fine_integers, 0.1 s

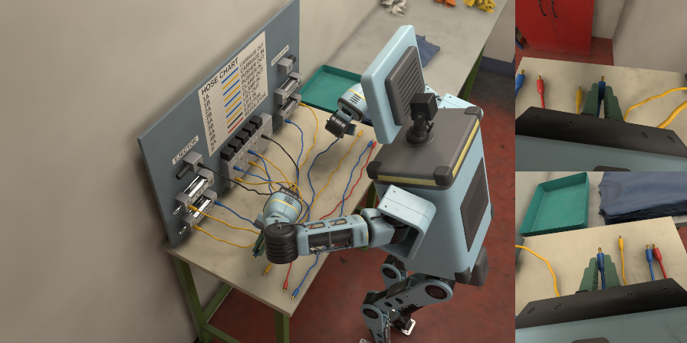R 450 -333 92, 12 -75 -65, -99 -14 -1, 12. L 444 389 80, 12 76 -64, 99 -15 0, 12. Base. Camera -133 1167 1489, 40 -56 -72, -85 -53 -6
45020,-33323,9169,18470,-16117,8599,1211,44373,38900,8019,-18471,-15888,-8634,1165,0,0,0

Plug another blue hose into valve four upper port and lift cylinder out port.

46573,-31002,12862,19935,-15051,9276,0,45404,38212,9879,-19933,-14585,-9297,12,6,2,0
